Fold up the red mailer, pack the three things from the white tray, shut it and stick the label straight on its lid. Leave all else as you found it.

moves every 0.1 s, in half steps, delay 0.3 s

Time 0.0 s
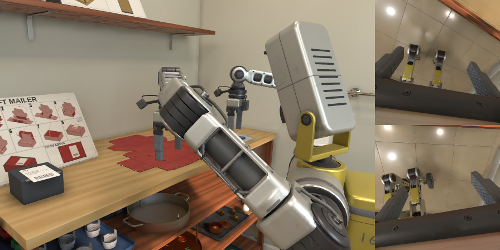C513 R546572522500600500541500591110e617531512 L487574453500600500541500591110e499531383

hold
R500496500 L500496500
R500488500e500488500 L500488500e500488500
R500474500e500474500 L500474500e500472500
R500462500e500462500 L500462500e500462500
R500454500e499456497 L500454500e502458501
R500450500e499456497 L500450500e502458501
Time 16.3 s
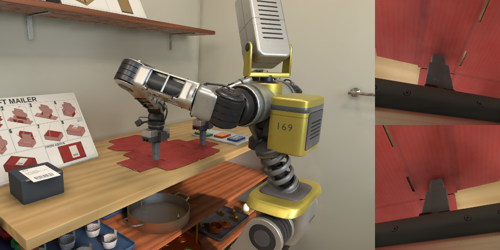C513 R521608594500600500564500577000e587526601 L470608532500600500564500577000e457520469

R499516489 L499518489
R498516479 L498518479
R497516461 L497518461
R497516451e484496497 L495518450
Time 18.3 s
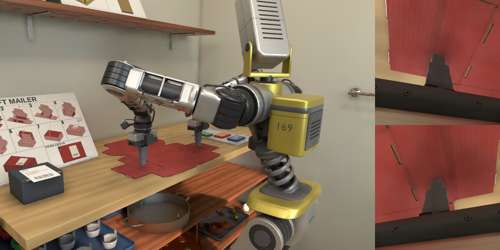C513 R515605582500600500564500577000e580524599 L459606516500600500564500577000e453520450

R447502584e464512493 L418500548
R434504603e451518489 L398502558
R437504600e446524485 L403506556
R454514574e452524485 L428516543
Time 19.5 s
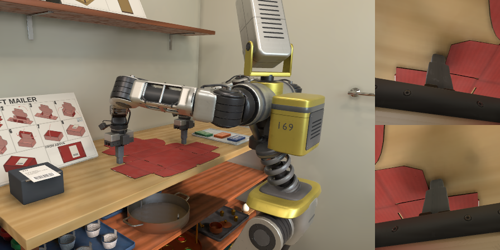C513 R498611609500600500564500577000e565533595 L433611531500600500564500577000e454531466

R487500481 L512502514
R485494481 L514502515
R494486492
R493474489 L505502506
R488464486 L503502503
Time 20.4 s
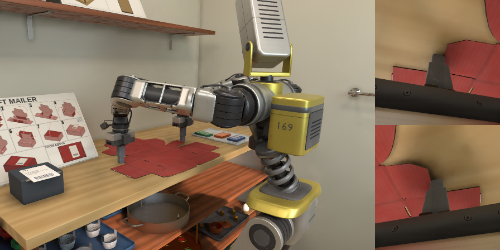C513 R496606606501600501564499577000e564531595 L434611532499600499564501577000e455531467

R440504423e449500467
R448522438e453512469
R460538452
R471546466
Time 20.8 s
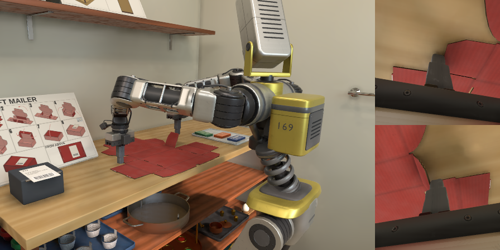C513 R488596596501600501564499577000e558526591 L434611531499600500564501577000e455531467

R483550480 L502502501
R491546489
R497538497 L503502503
R500530500 L505502506
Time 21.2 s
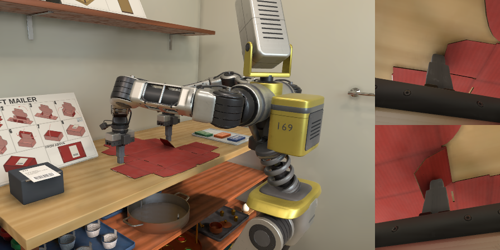C513 R479603585501600500564500577000e549530585 L434611531499600500564501577000e455531467

R502526501 L509502511
L514502515
L514496517
R500526500 L514490515
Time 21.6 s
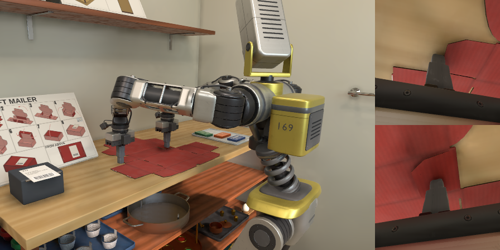C513 R478609584500600500564500577000e547534584 L434610532499600500564501577000e455531467

L512476516
L513466519
L521452526
L529444536e510468516
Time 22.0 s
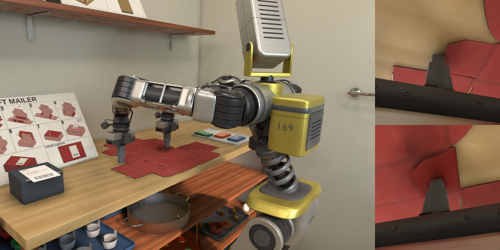C513 R478609584500600500564500577000e547534584 L434610532498600499564502577000e455531468

L543454555e518474535
L558476570e524490551
L562510578e528508559
L550530568
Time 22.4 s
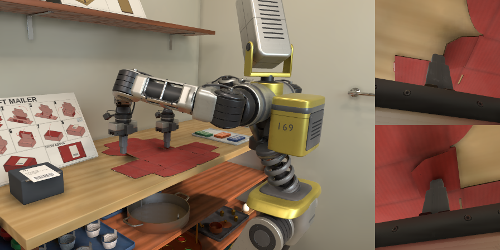C513 R478609584500600500564500577000e547534584 L437599535498600499564502577000e456525469

L538538552
L529548536
L514552521
L505548512
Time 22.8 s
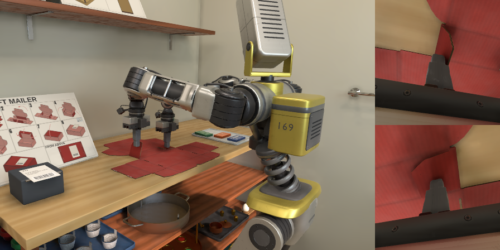C513 R478609584500600500564500577000e547534584 L449598549499600500564501577000e462526481

L498540506
L497530501
L497526501
R502520501 L494520498
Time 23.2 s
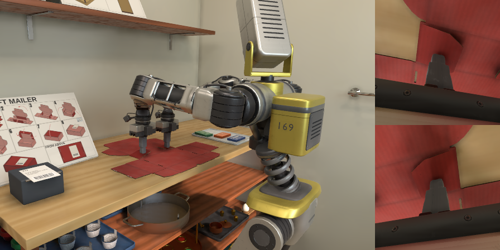C513 R478609584500600500564500577000e547534584 L454608554500600500564500577000e465532487

R511488512 L485488487
R523450528e529464520 L473452473
R534420544e542448526 L463424457
R545420545e548452528 L464420449
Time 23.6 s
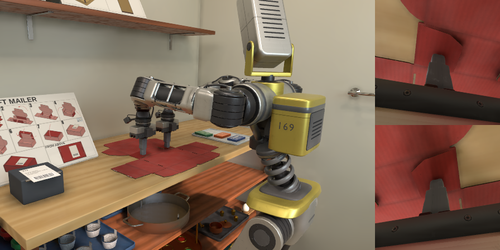C513 R478609584499600500564500577000e547534584 L454608554500600501564500577000e465533487

R551456543e556470530 L468456442
R561492532e561484532 L480492435
R586514512 L504512413e473478418
R610522490 L529520394e475474398
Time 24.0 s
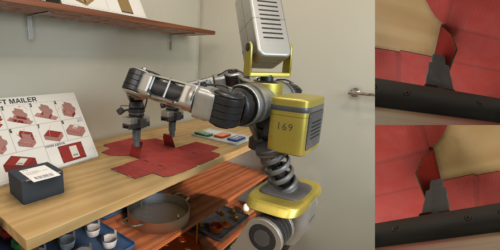C513 R485595592500600500564500577000e555525589 L447595546499600500564500577000e460524477

R620526470 L554526389e482480398
R616530457 L567532393e489490408
R609534446 L575534402
R603536440 L580536412e493518429
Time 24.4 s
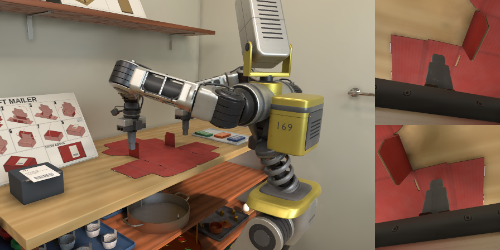C513 R503596595500600500564500577000e573522597 L447596528499600500564500577000e454519459

R588540439 L576540425e494528446
R570540444 L567542441e494532460
R540526466e524522503 L539526468
Re510516503 L514508490
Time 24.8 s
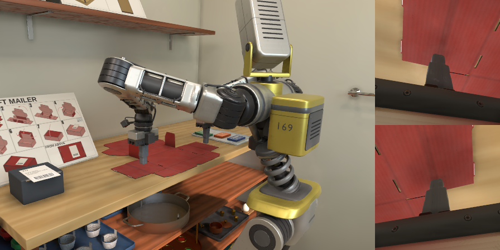C513 R527603584500600500564500577000e593523601 L463603506499600501564500577000e452519441

R500502500
hold
hold
hold
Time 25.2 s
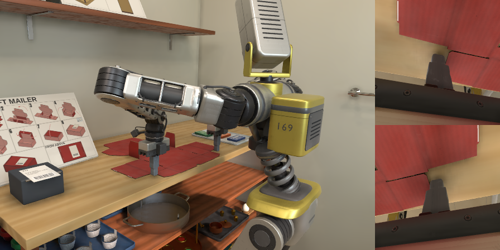C513 R537609576500600500564500577000e599527601 L472609498499600500564500577000e452524436

R498508499 L503508503
R494514498500498500500 L506514506500498500500
R492510493 L507510511
R489502488 L508504513
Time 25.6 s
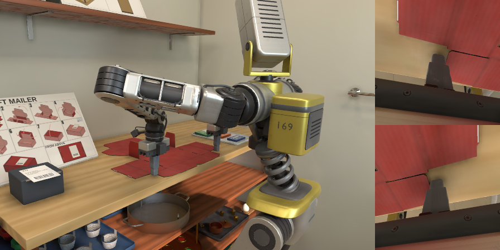C513 R536609576500600500564500577000e598527601 L472609498500600500564500577000e452523436

R492494491 L508502509
R494488492
R492474491 L505502506
R488462486 L503502503
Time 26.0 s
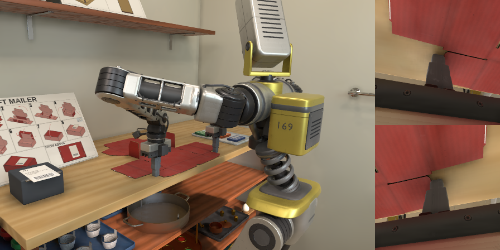C513 R535610575501600501564499577000e596527602 L473611500499600499563501577000e451524439

R480450477 L501502503
R471446464e475468492
R457456445
R442474430 L503502503
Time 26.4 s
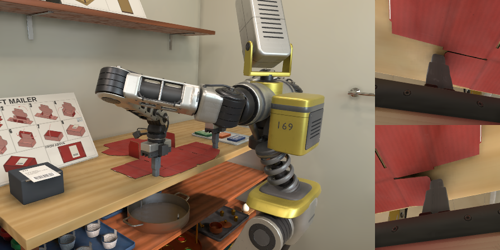C513 R534604574501600501564498577000e596525601 L473611500499600499563502577000e451524439

R439504427
R448522438 L501502503
R461536450
R473546464e446516485 L500502500
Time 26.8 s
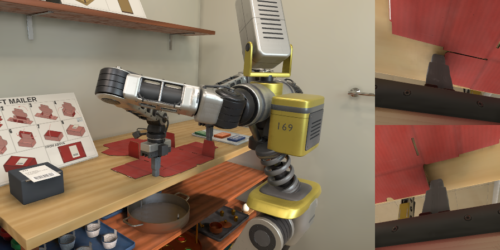C513 R525596563501600501563499577000e585519599 L473611500499600499563501577000e451524439

R483548480e465516491
R492546491
R497538497 L501502503
R500530500 L503502505
